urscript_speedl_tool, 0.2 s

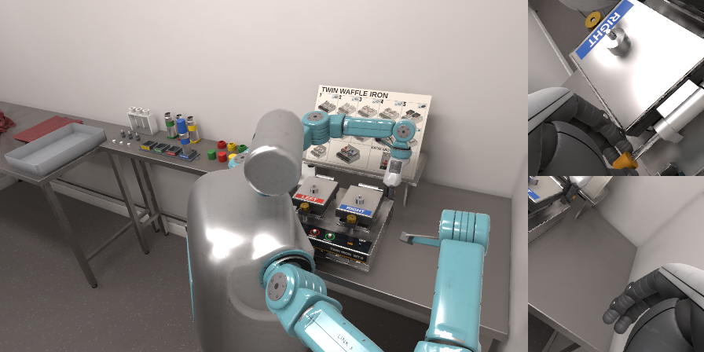R 334 617 544, 0 100 0, 59 0 81, 34, tips 15 22 125, 23 71 126, 6 71 125. L 371 762 1034, 19 94 29, 45 -35 82, 13, tips 16 -33 124, 24 -60 125, 7 -60 125. Base. Camera 909, -5 54 84, 100 9 0

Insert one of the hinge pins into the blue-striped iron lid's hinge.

speedl(in_tool([0.000, 0.000, 0.000, 0.00, 0.00, 0.00]), a=5) # right
rq_move(164) # right
set_thumb([0.000, 0.000, 0.000]) # right
set_index([0.000, 0.000, 0.000]) # right
set_middle([0.000, 0.000, 0.000]) # right
speedl(in_tool([0.025, 0.000, 0.000, 0.03, -0.05, -0.01]), a=5) # left
rq_move(255) # left
set_thumb([0.000, 0.000, 0.000]) # left
set_index([0.000, 0.000, 0.000]) # left
set_middle([0.000, 0.000, 0.000]) # left
set_base([0.000, 0.000, 0.00])
